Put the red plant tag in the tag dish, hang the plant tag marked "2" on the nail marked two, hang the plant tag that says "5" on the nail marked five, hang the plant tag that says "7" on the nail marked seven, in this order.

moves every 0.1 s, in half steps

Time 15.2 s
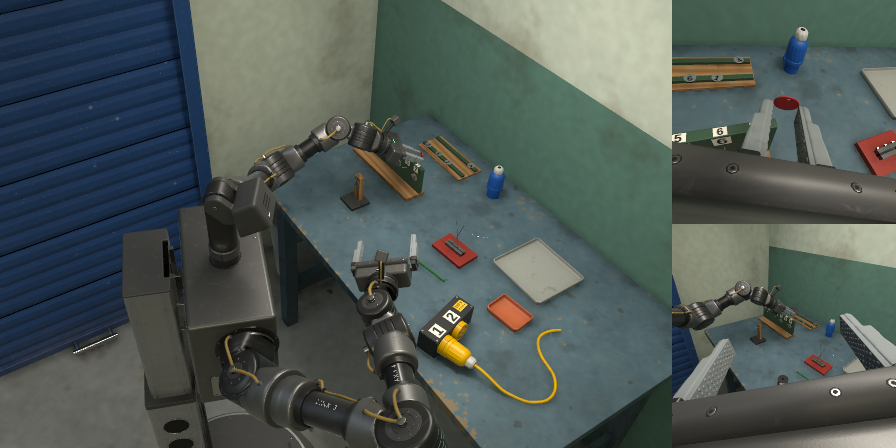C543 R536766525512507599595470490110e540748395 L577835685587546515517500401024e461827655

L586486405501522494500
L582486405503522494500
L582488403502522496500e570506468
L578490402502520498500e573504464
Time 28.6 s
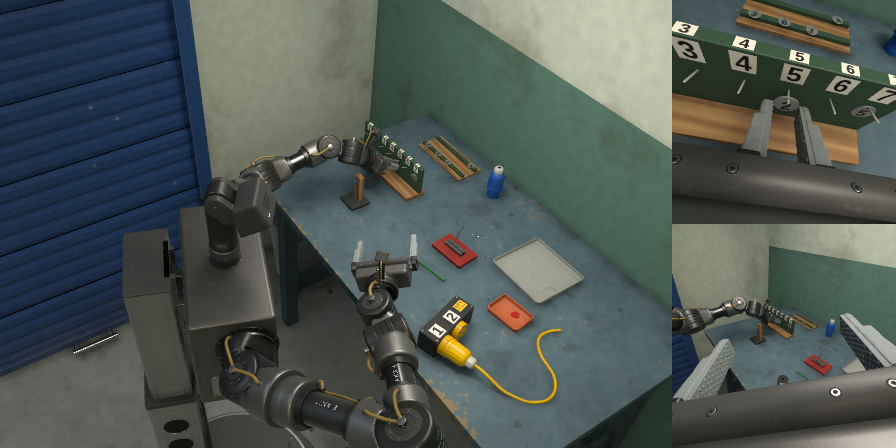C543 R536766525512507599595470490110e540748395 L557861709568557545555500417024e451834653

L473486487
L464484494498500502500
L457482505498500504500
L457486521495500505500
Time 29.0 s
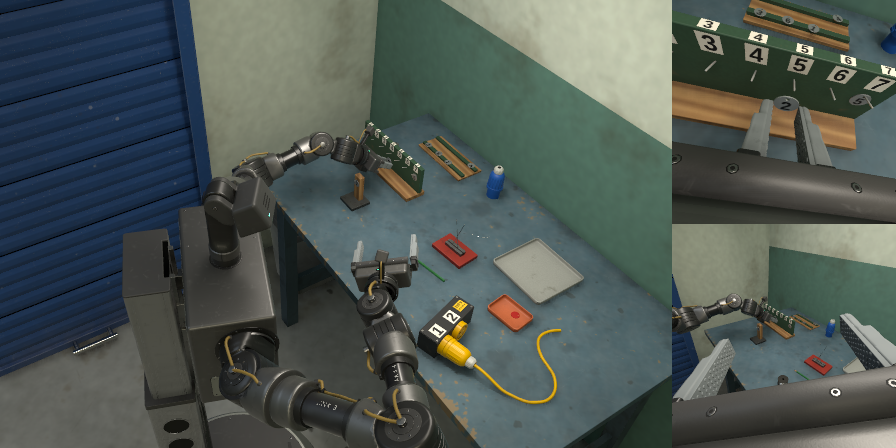C543 R536766525512507599595470490110e540748395 L551858707568558545555500417024e444832655

L462492536495500507500
L465496544495500509500
L468496547495500509500
L469496545495500507500
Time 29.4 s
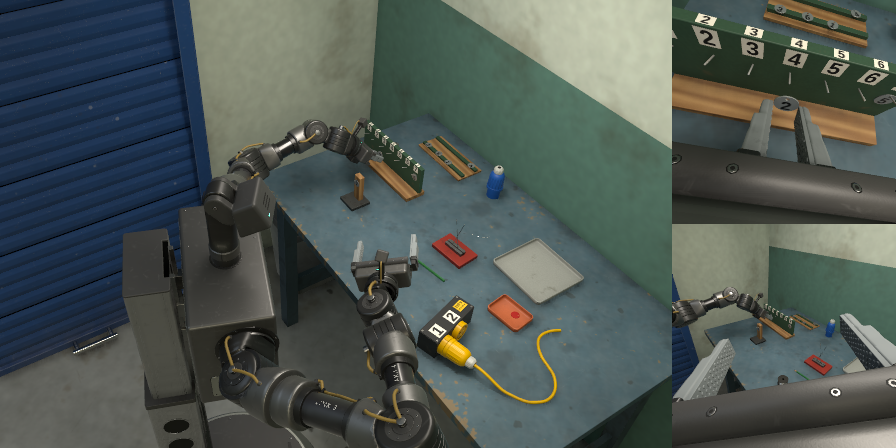C543 R536766525512507599595470490110e540748395 L543856715565563543555500417024e443826658

L469500543495500507500e507478509
L469500543495500507500e509480507
L473500541495500507500
L475500541495500505500
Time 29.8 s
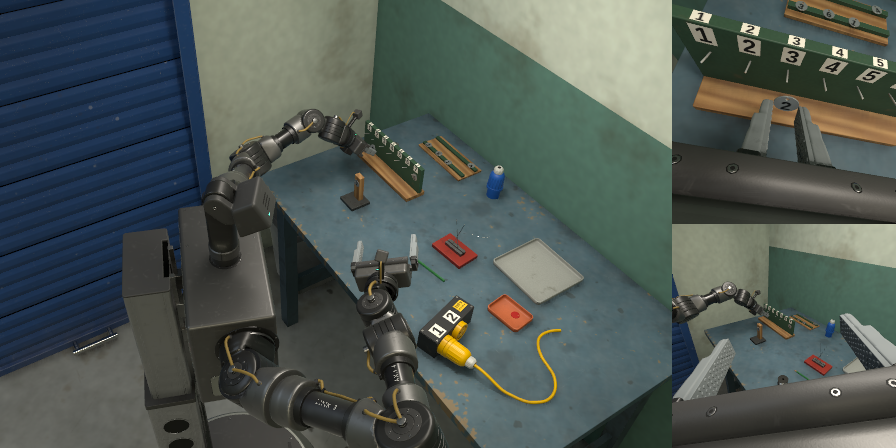C543 R536766525512507599595470490110e540748395 L537856723562567541555500417024e444821660

L477502538497500506500
L479502538497498506500
L486502535497500506500
L498506532498500504500
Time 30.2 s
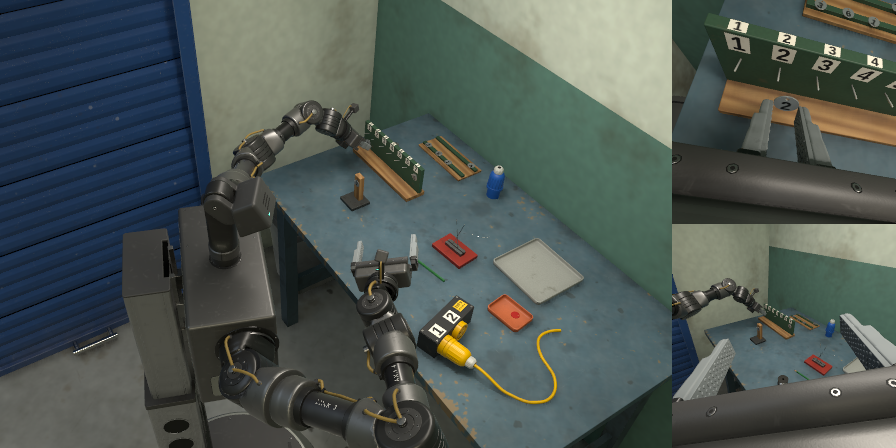C543 R536766525512507599595470490110e540748395 L534857730559570539555500417024e448817661

L509510525
L510510515500500502500
hold
hold
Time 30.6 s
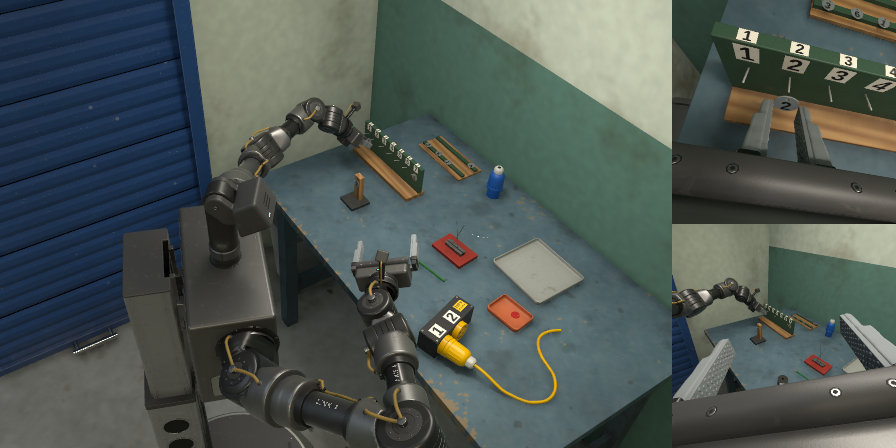C543 R537766525512507599595470490110e540748395 L535859734558571539555500416024e453815661

hold
hold
hold
L506502503
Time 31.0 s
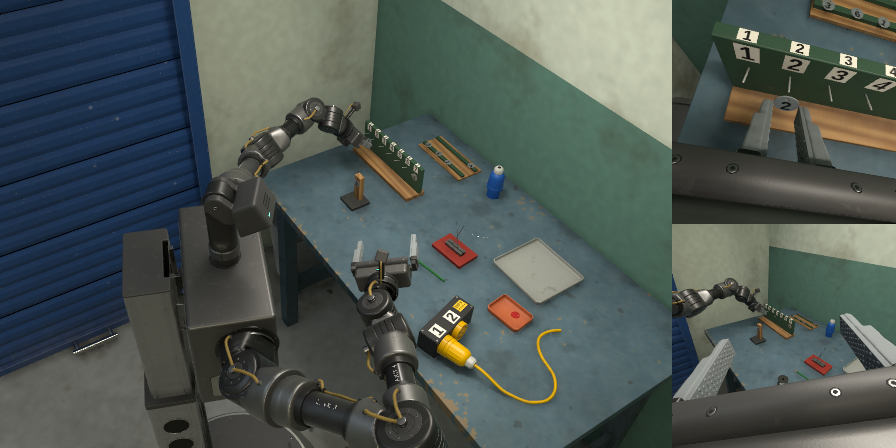C543 R536766525512507599595470490110e540748395 L535858734558571539555500416024e453815661

L507504505
L509504505
L507504505
L508502503
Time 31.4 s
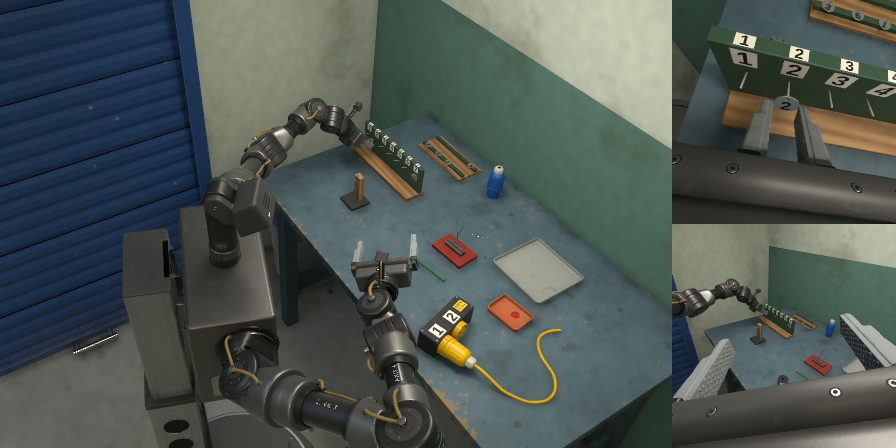C543 R536766525512507599595470490110e540748395 L536859735558571539555500416024e455814661

L506502503
L506502503
L504502504
hold
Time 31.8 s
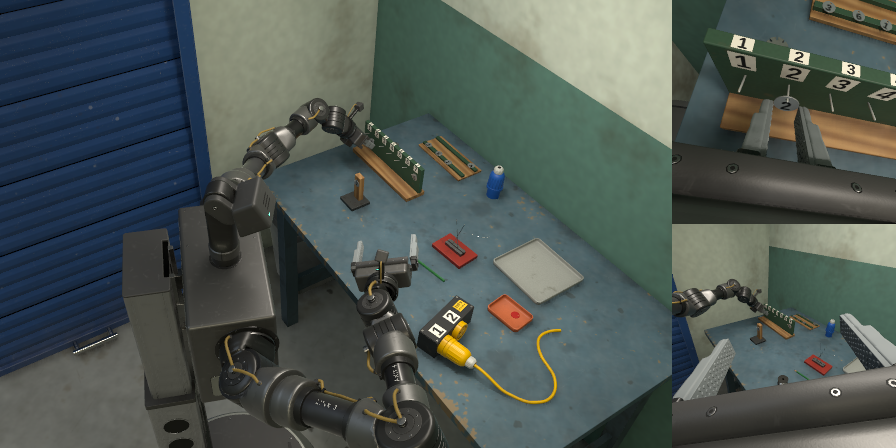C543 R536766525512507599595470490110e540748395 L537860736558571539555500416024e457814661

hold
L500500500
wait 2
L504502502
L508504503
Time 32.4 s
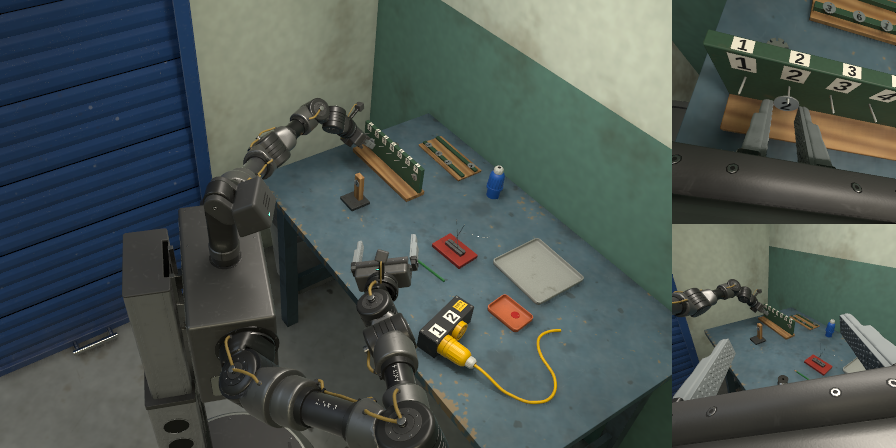C543 R536766525512507599595470490110e540748395 L538860736558571539555500416024e458814661

L511506505
L509506505500498500500
L507504505
L504500502500500500510
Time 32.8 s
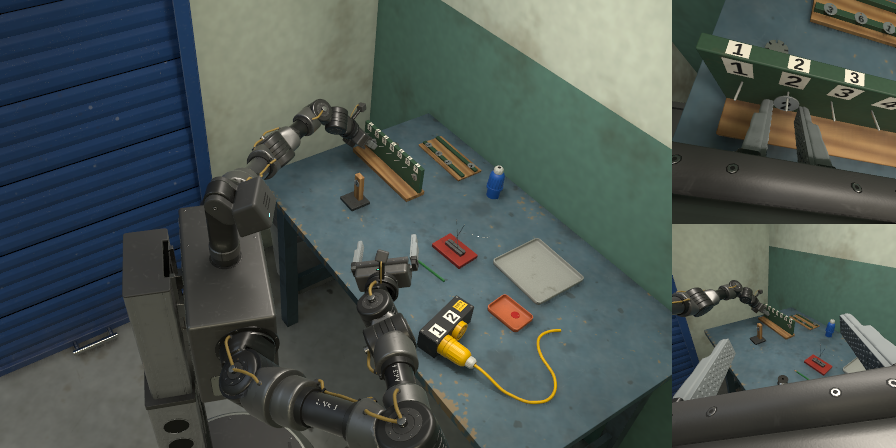C543 R536766525512507599595470490110e540748395 L540861737558571539556500417024e461813660

L502498502500500500507
hold
L500500500
L496498498
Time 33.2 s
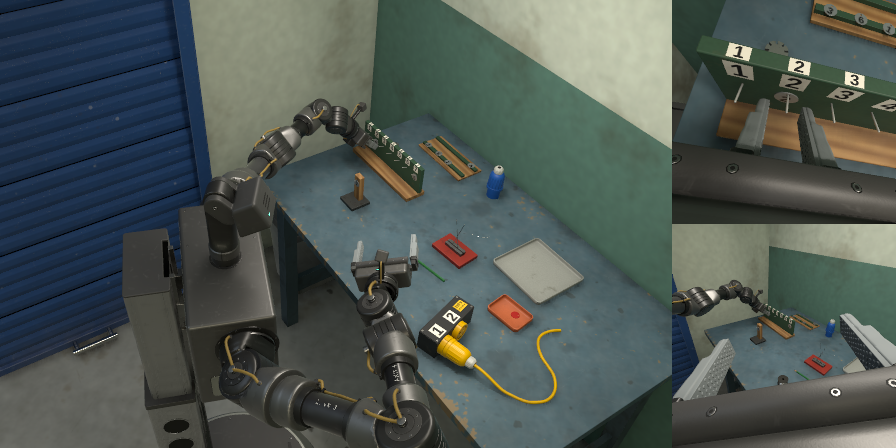C543 R536766525512507599595470490110e540748395 L540861737558571539556500417031e462812660

L482488482
L468476464500500498500
L485470436502500496500
L516472415503502494500e444538493
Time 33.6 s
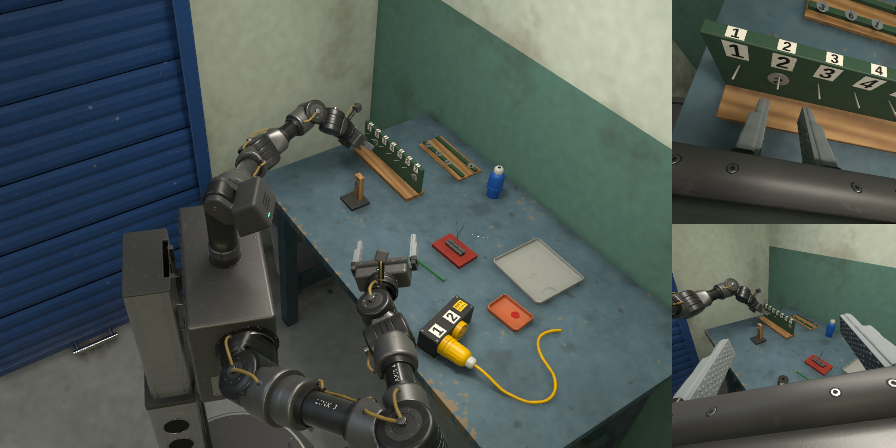C543 R536766525512507599595469491110e540748395 L537857729559570540556500417031e451816661

L546480403505502495500
L558484402505500493500
L562492401505500493500
L560496402503500492500
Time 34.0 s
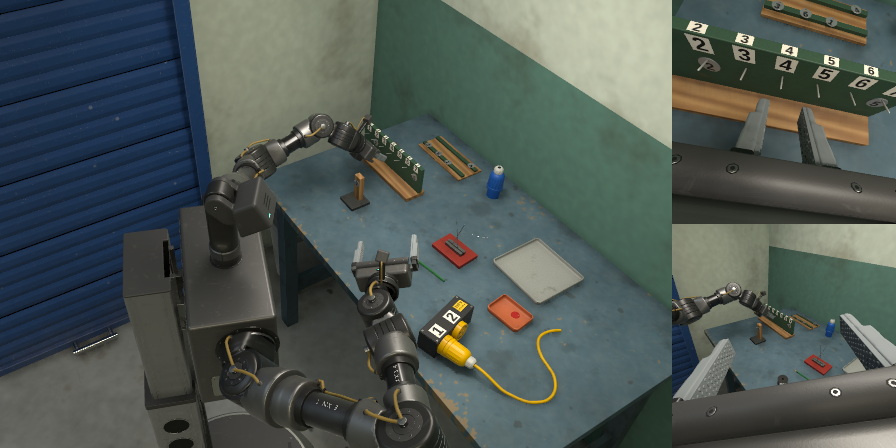C543 R537766525512507599595470490110e540748395 L547854710562566542556501417031e447824659

L560506402503502492500e519550474
L560512404505502493500
L559520406505500493500
L558520418505500493500
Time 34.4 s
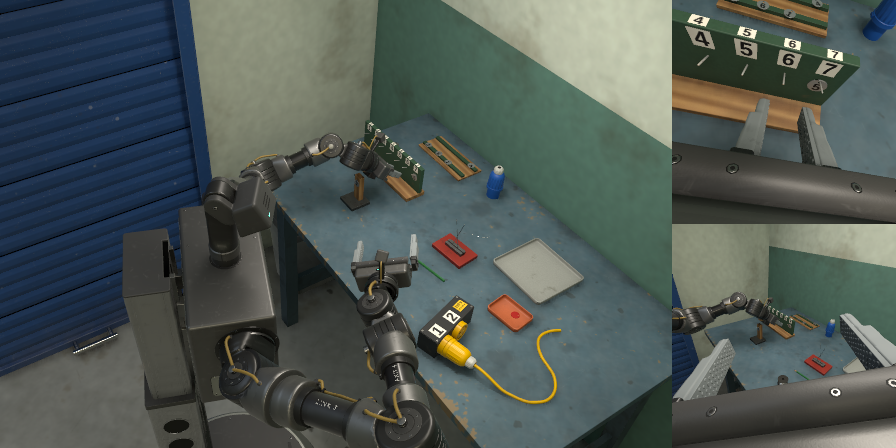C543 R536766525512507599595470490110e540748395 L557856694565562544555500417031e452833654

L552522450503500494500
L542520483
L526512503
hold
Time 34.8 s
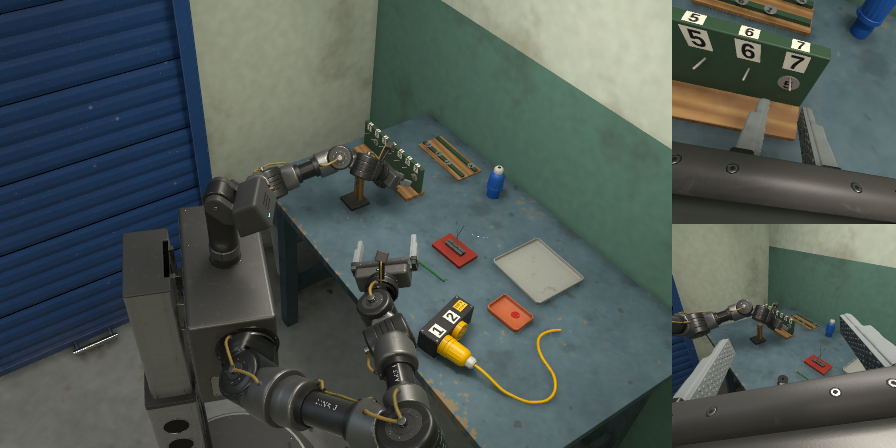C543 R537766525512507599595470490110e540748395 L566860688566560544556500417031e457837650

hold
hold
L500500500
hold
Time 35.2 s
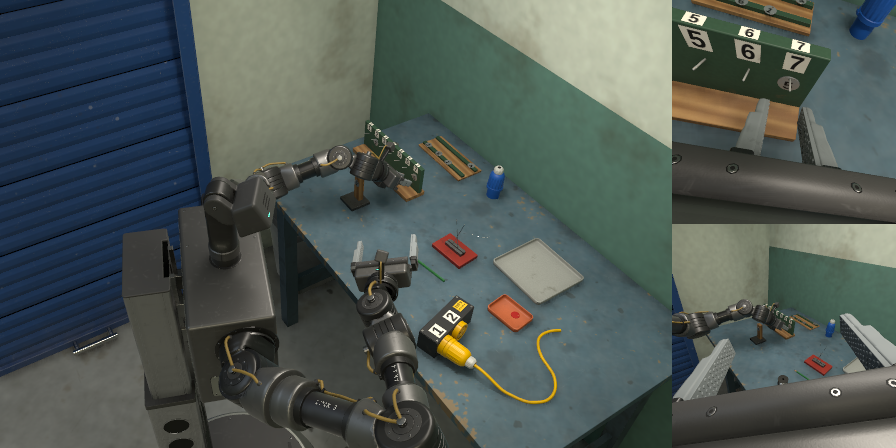C543 R536766525512507599595470490110e540748395 L566860688566560544555500417031e457837650

hold
hold
hold
L511504507502500496500
L522508515503500494500
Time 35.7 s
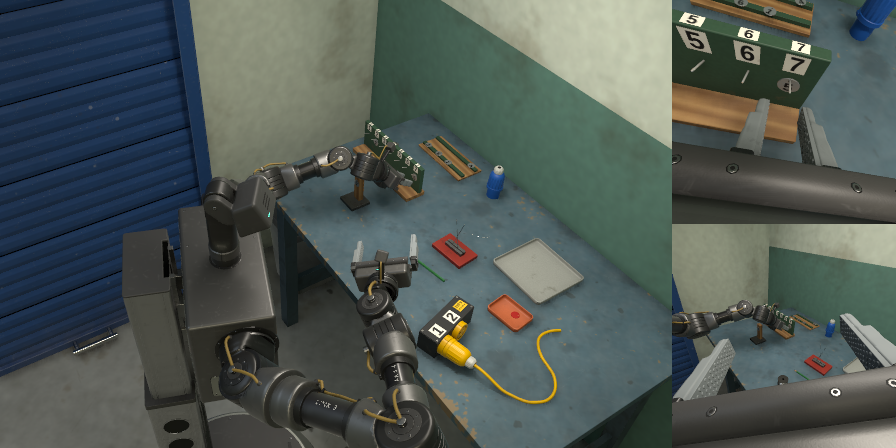C543 R536766525512507599595470490110e540748395 L566860689567560545555500417031e457837650

L528512517503500494500
L524508517
L519506512
L513500508
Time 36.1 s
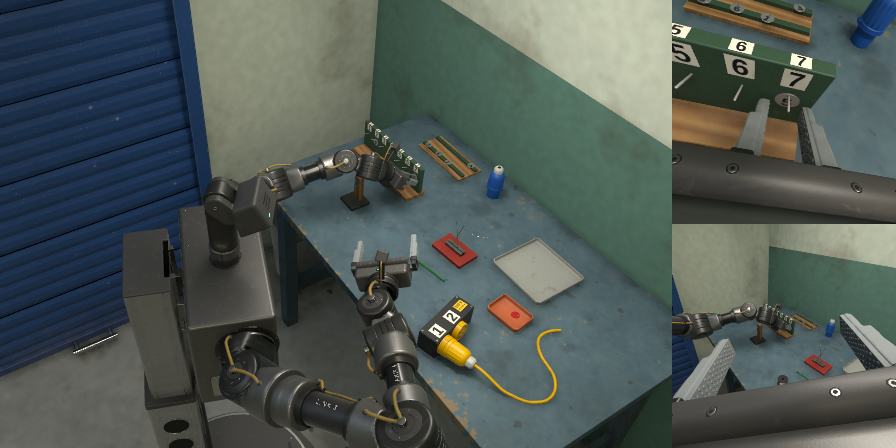C543 R536766525512507599595470490110e540748395 L572862692568558545555500417031e461837649

L508500503
L504500502
hold
hold
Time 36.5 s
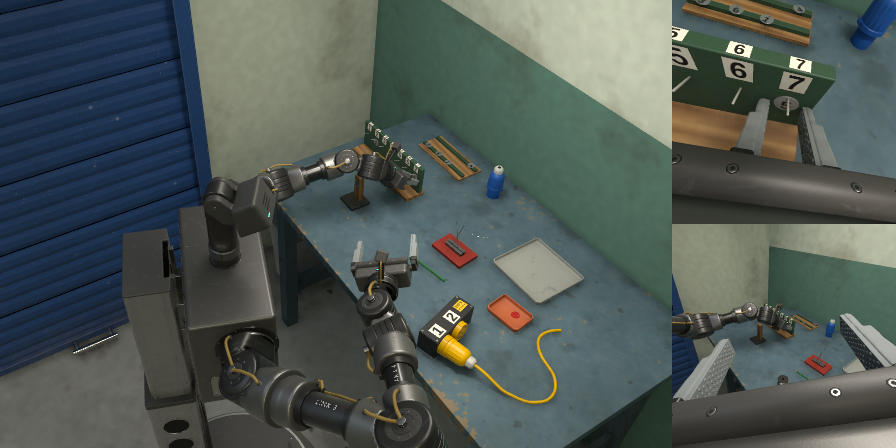C543 R536766525512507599595470490110e540748395 L572862693568558545555500417031e462837649

hold
L502500500500500500490
hold
hold
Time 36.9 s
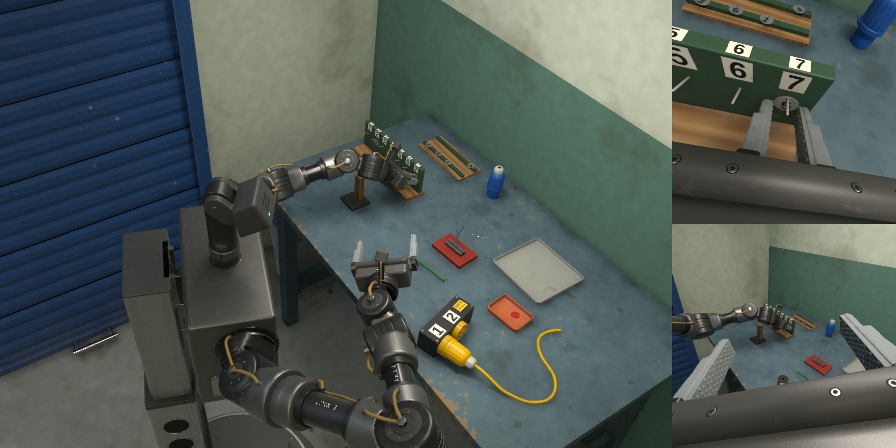C543 R536766525512507599595470490110e540748395 L572862693568558545555500417024e462837649

hold
hold
L500500500500500500496
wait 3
L498498500
L494496497
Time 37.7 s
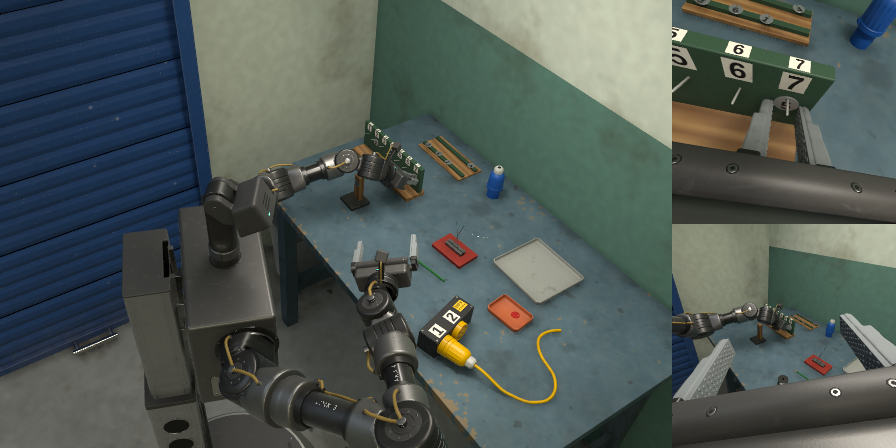C543 R536766525512507599595470490110e540748395 L572862692568558545555500417024e462837649

L489494493e488506499
L485492490e486508498
L489494493
L494496497
